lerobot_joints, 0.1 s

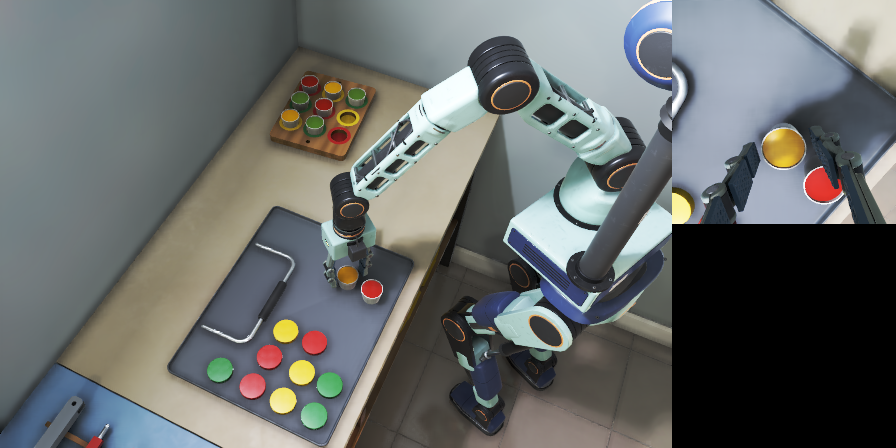R joints -62 43 -1 100 1 37 74, 276 441 830, 0 -1 -100, -24 -97 1, 62. Torso joints 359. Base. Camera -281 912 2072, 45 -35 -82, -62 -79 0
{"j1.pos": -61.5, "j2.pos": 43.3, "j3.pos": -0.9, "j4.pos": 100.4, "j5.pos": 1.0, "j6.pos": 36.6, "j7.pos": 73.8, "grip.pos": 45, "t1.pos": 358.5, "forward.pos": 0.0, "left.pos": 0.0, "turn_left.pos": 0.0}

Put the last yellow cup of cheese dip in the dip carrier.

{"j1.pos": -61.6, "j2.pos": 42.9, "j3.pos": -1.0, "j4.pos": 101.0, "j5.pos": 1.0, "j6.pos": 36.0, "j7.pos": 73.8, "grip.pos": 32, "t1.pos": 358.5, "forward.pos": 0.0, "left.pos": 0.0, "turn_left.pos": 0.0}
